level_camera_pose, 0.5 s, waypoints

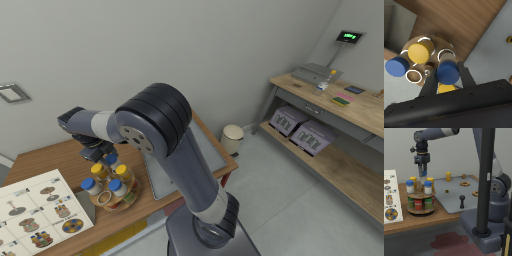R -346 486 290, 0 100 1, 29 -1 96, 41. Base. Camera 708, 0 71 70, 100 0 0
R414621322500600501529499596041 B500500500

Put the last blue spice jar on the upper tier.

R413623322500600500528500596033
